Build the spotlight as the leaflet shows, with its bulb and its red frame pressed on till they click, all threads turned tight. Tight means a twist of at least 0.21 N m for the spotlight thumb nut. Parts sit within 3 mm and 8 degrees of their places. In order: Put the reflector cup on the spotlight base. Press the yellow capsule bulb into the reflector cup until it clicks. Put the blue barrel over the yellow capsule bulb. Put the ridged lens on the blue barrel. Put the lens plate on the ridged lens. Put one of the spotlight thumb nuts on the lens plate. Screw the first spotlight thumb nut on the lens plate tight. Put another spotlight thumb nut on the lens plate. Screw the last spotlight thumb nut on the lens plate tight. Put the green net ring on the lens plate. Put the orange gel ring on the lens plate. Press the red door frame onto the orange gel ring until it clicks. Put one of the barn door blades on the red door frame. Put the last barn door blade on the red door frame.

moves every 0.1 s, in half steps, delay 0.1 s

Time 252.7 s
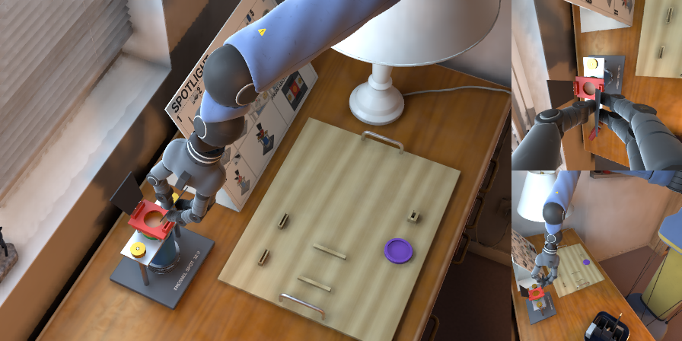C555 R460805452464593505581534452000t500489676i515509677m485509677e580679492

R500508500502498501500
R502508501
R501506498
R503502499
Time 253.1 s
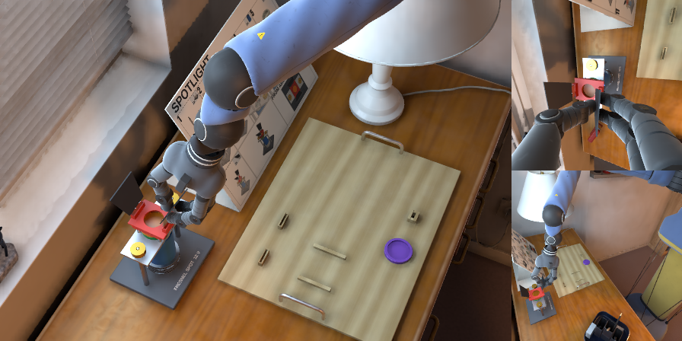C555 R459807453464593505582534453000t500489676i515509677m485509677e580680492

R504500498501500498500
R502498497507500497500
R498498492512500493500
R496498488514500493500
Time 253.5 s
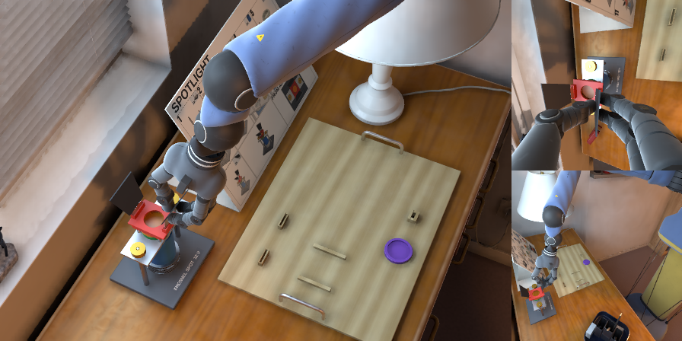C555 R460808453465593506582534454000t500489676i515509677m485509677e578681491

R496498488514500493500
R498498492510500495500
hold
hold
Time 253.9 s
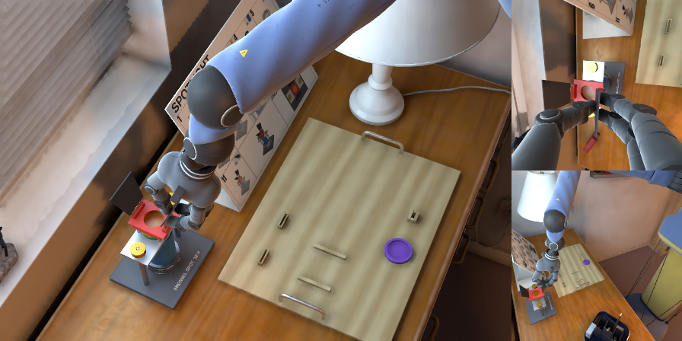C555 R459808452469594514584534457000t500489676i515509677m485509677e571679487

hold
hold
hold
hold
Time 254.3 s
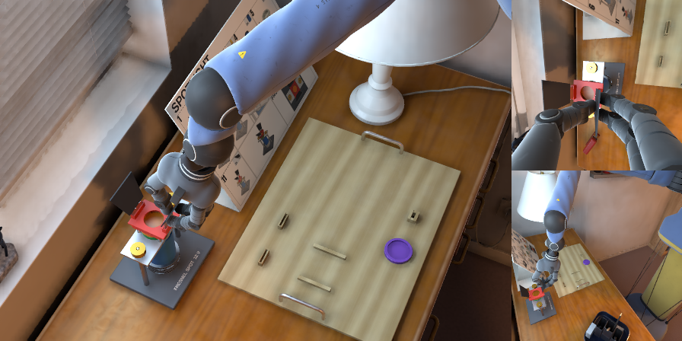C555 R459808452469594515584534457000t500489676i515509677m485509677e570678487

hold
hold
R502502497
R502506497
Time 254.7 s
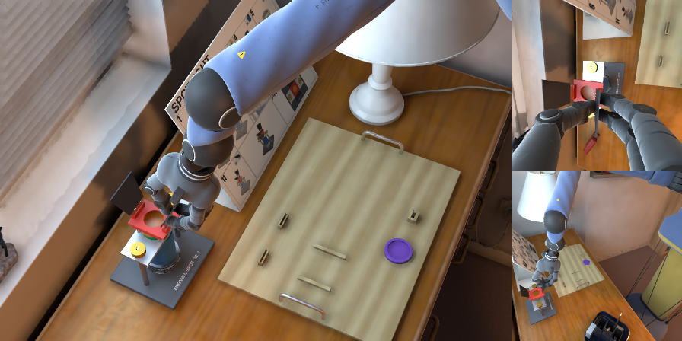C555 R459808452469594515584534457000t500489676i515509677m485509677e570678487

R502508497
R499506497
hold
hold
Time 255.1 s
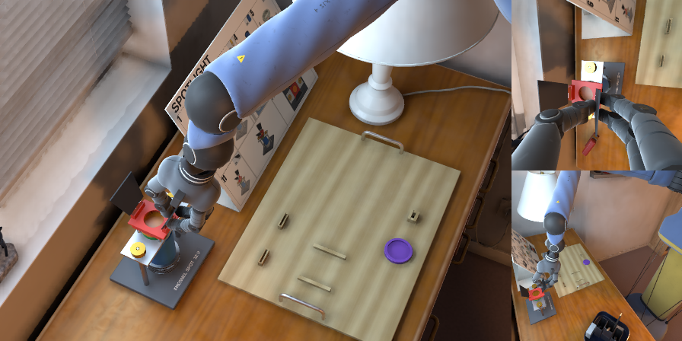C555 R459811452469594515584534457000t500489676i515509677m485509677e570680487

R502498497
hold
hold
hold
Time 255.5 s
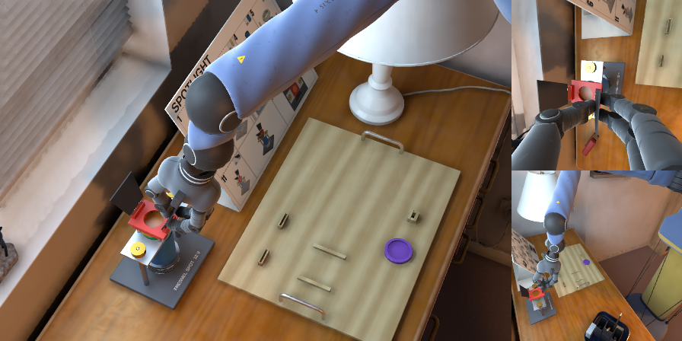C555 R459811452469594515584534457000t500489676i515509677m485509677e570680487

Rt500504498i500497499m500497498
Rt500499500i500499500m500499500
Rt500498500i500502500m500502500
Rt500497500i500503500m500503500
Rt500497500i500504500m500504500
Rt500495500i500506500m500506500
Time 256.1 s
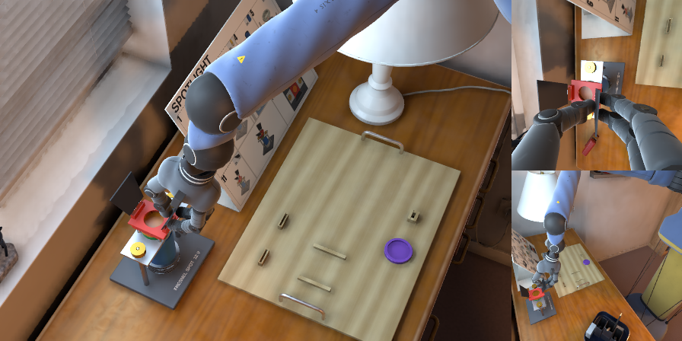C555 R459811452469594515584534457001t500487676i515511677m485511677e570680487

Rt500495500m500506500
Ri500504500
Ri500503501m500503501
hold
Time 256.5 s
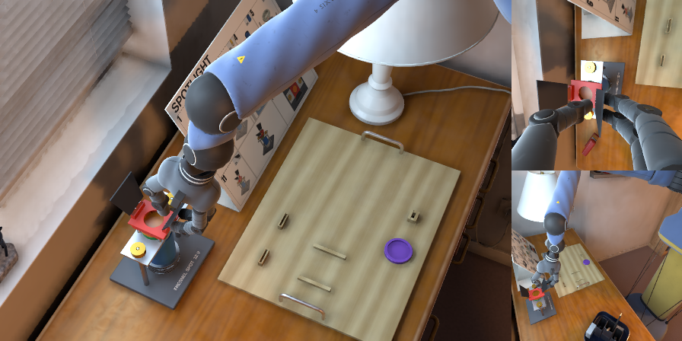C555 R459811452469594515584534457012t500482676i515516677m485517677e570680487

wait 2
R505486496
R510474492
R517458489
R523450486e517472506
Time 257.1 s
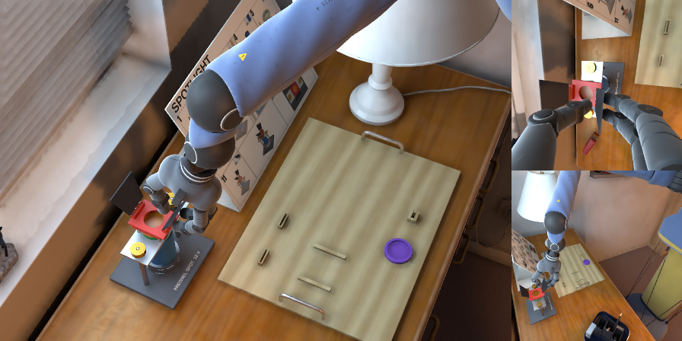C555 R459809451469594515584534457015t500481676i515518678m485518678e571679487

R530450484502500504500
R538458479504500505500t500495501i500504500m500504500
R544466476505500508500t500487501i500513500m500512500
R547470476505500510500t500483500i500517500m500517500
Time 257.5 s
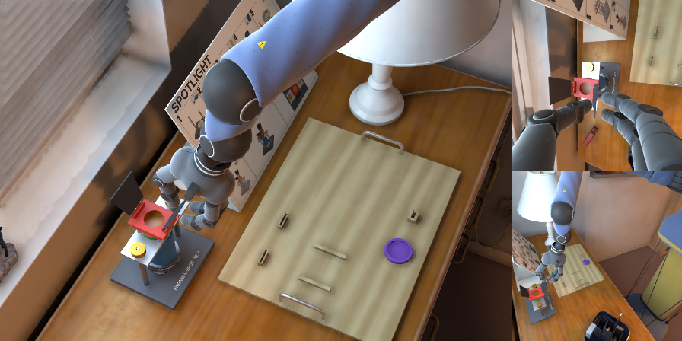C555 R466799448467593516583537458016t500480676i515518678m485519678e576673489

R548474474506500513500
R548474474506500513500e538492515
R548476474507500512500e532496514
R548474474507500512500e532500514
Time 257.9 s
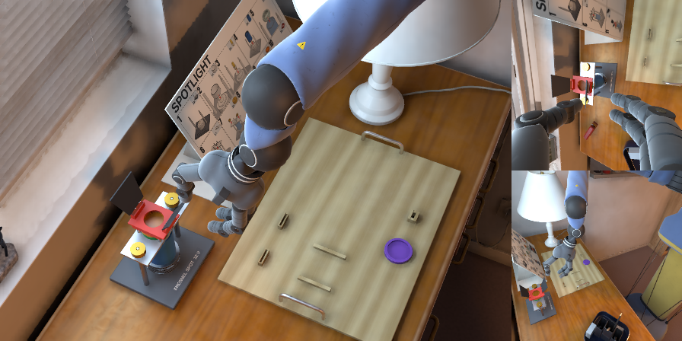C555 R475794444458589520579546459048t500464676i515534678m485535678e584671493

R548474474506500513500e536498514
R547476476506500513500e533500512
R538480482503500509500
R527488484504500505500
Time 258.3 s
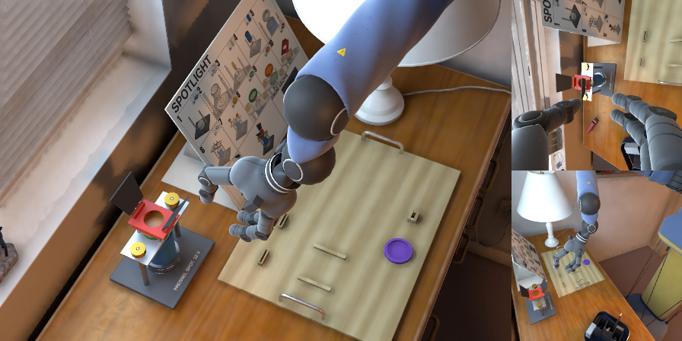C555 R485789439450583523574555462049t500463676i515535678m485536678e591670495

R514494490
hold
R499496497500500500500
hold
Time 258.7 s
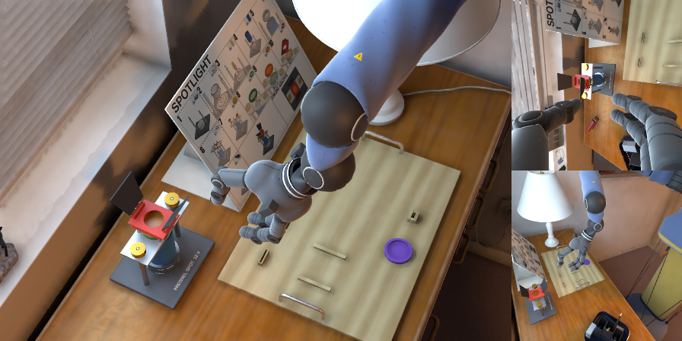C555 R489788438448582525573557462049t500463676i515535678m485536678e592670496

hold
hold
hold
hold
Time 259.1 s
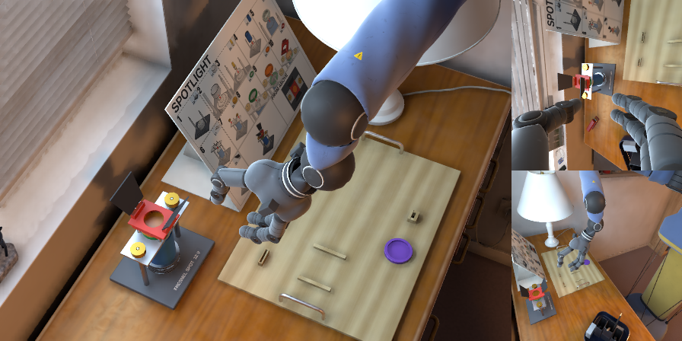C555 R489787438448582525573557462049t500463676i515535678m485536678e592670496

hold
R502498497
hold
hold
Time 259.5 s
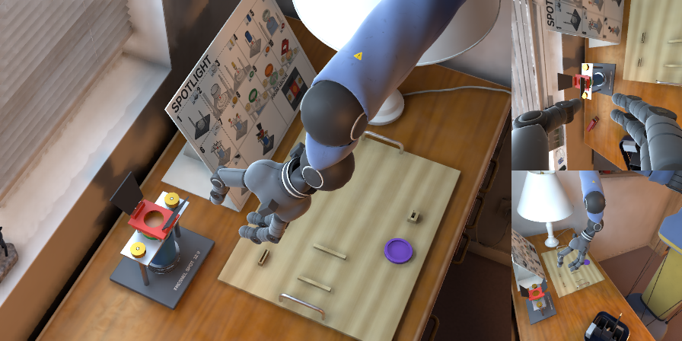C555 R488787438448582525573557462049t500463676i515535678m485536678e592670496

hold
hold
hold
hold
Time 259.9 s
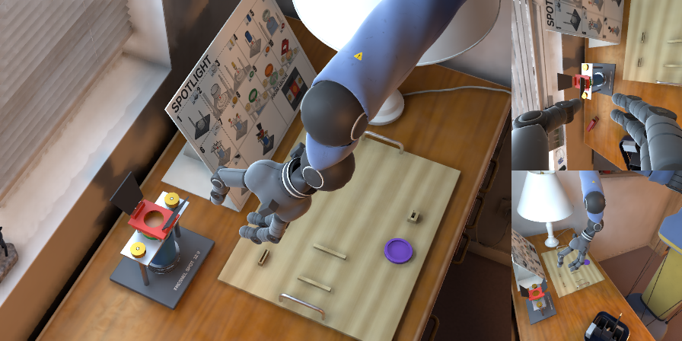C555 R489788438448582525573557462049t500463676i515535678m485536678e592670496

done
